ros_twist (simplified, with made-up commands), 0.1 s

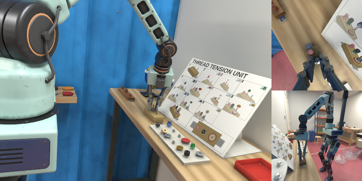R 516 389 52, 11 31 -94, 94 -33 0, 17. Base. Camera 84 -463 372, 36 90 -27, 93 -33 12

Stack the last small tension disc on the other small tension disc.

twist: {linear: {x: 0.000, y: 0.000, z: 0.000}, angular: {x: 0.00, y: 0.00, z: 0.00}}
gripper: {position: 0.027}
cmd_vel: {linear: {x: 0.000, y: 0.000}, angular: {z: 0.00}}
